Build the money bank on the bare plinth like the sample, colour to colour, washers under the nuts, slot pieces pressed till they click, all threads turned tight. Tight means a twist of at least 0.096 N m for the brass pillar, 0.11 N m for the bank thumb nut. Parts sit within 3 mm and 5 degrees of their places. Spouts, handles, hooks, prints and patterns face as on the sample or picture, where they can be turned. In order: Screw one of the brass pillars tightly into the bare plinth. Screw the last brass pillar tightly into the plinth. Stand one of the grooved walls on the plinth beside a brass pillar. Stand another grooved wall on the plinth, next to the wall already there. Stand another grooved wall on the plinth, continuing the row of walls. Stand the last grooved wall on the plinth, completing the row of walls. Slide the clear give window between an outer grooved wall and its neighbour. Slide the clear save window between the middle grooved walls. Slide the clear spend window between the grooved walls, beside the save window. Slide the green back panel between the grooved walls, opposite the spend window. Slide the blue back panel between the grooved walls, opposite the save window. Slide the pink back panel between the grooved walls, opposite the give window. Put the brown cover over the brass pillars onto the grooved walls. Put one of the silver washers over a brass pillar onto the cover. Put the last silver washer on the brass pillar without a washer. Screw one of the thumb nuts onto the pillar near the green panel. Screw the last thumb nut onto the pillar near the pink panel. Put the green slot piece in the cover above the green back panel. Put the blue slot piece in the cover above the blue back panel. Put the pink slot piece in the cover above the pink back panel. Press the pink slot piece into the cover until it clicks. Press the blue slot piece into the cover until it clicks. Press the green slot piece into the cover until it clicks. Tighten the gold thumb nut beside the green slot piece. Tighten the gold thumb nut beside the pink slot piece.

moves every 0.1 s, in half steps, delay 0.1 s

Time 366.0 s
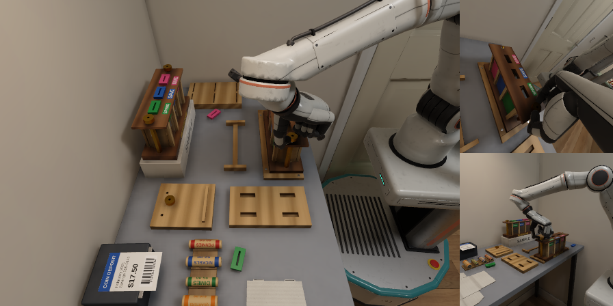C547 R533623372503600503591496542008t524546654i525587655m509564589r485560580l469560572e599540384

R500498502496590498500
R502498502496576500500
R502498502496556502500
R502498500494536502500
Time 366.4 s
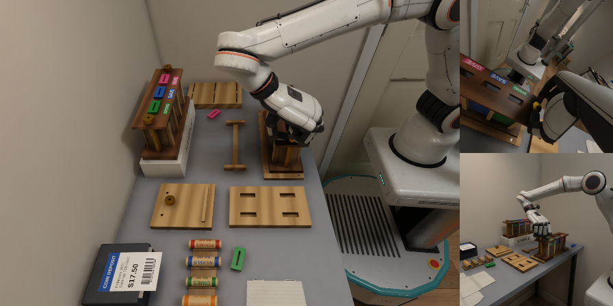C547 R532623372504600502598496480008t524545654i525587655m509564589r485560580l469560572e597541390

R502498500494516502500
R504498500496504502500
R504498500
Rt502511496i501493497r500501499
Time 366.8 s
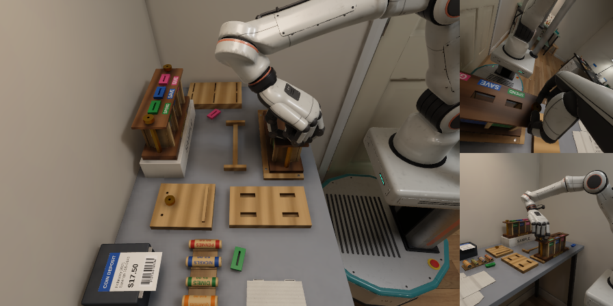C547 R532623372504600500595496469008t524545654i525587655m509564589r485560580l469560572e598540392

Rt502508497i501495498
Rt500502499i500498499r500500499
R502498500498502502500t500499500i500501500r500499500
Rt500499500
Rt500498500i500502500
Rt500498500i500502500
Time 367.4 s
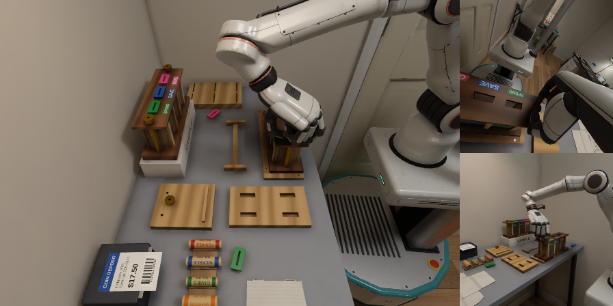C547 R532623372504600499595496468012t523543654i525589655m509564589r486560580l469560572e598540392

R502498502500498500500t500494500i499506500m500499503r500499502l500499502
R504498502500484500500m500499508r500498506l501497504
R504498500500468500500i499504501m500498510r500496506l501497508
R504498500500450500500m500499510r500499508l501499505
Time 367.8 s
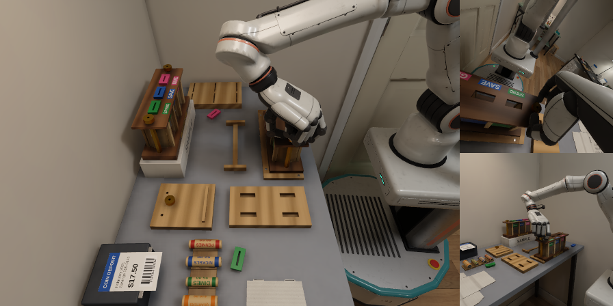C547 R533623372504600499598496480019t523537654i524595656m509562597r486557585l469556577e597541391

R504500500500434500500i500501501m500500507r500500506l501500503
R504500500500420500500m500501505r500501505l501500502
R504500502502408500500r500500503l500500502
R504498502502402500500r500500503l500500502
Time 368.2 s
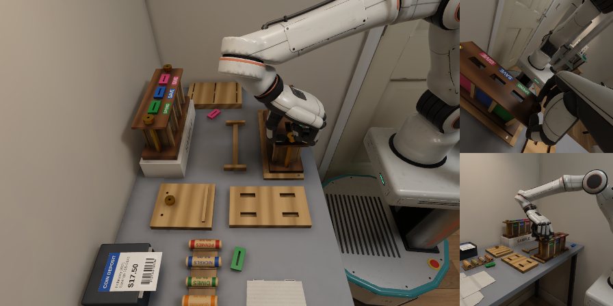C547 R533623372503600500595497530020t523537654i524595657m509562605r486557591l470556581e600540384

R506498502502402500500l500500502
R504498504502402500500
R504496504502402500500l501499502
R504496504502402500500
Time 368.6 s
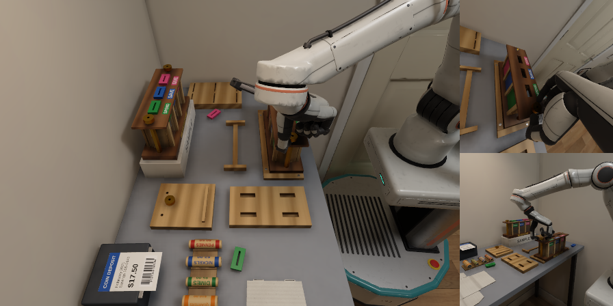C547 R533624373503600502550497587020t523537654i524596657m509562605r486557594l469556583e613533383

R502496504502402502500
R502498504502402502500
R502498504500402502500
R502496504500402502500
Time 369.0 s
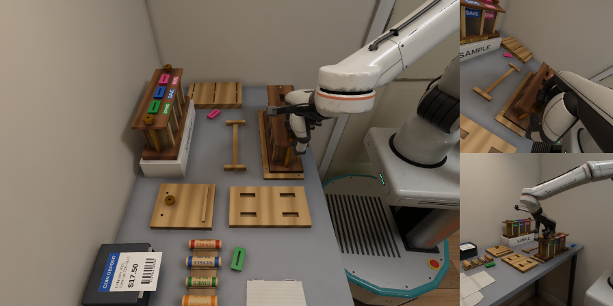C547 R533624374501600504477497597020t523537654i524596657m509562605r486557594l470555584e633527391

R500496504500402502500
R500498504498404504500
R500498502498408504500
R502496502498424504500
